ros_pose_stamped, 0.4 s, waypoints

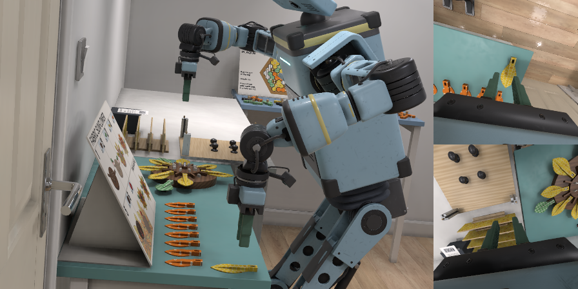R 404 -355 202, 0 0 -100, 1 100 0, 28. L 296 576 67, 1 -1 -100, -2 100 -1, 28. Base. Camera 513 1969 587, -10 -97 -22, -99 7 11
right_pose: {position: {x: 0.4036, y: -0.3550, z: 0.2023}, orientation: {x: -0.003, y: -1.000, z: 0.000, w: 0.001}}
right_gripper: {position: 0.0285}
left_pose: {position: {x: 0.2960, y: 0.5757, z: 0.0674}, orientation: {x: -0.012, y: 1.000, z: -0.003, w: 0.007}}
left_gripper: {position: 0.0285}
base: {forward: 0.0000, left: 0.0000, turn_left: 0.000}

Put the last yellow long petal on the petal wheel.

right_pose: {position: {x: 0.4038, y: -0.3549, z: 0.2023}, orientation: {x: -0.003, y: -1.000, z: 0.000, w: 0.001}}
left_pose: {position: {x: 0.2962, y: 0.5889, z: 0.0438}, orientation: {x: -0.026, y: 1.000, z: 0.001, w: 0.006}}
base: {forward: 0.0000, left: 0.0001, turn_left: 0.000}
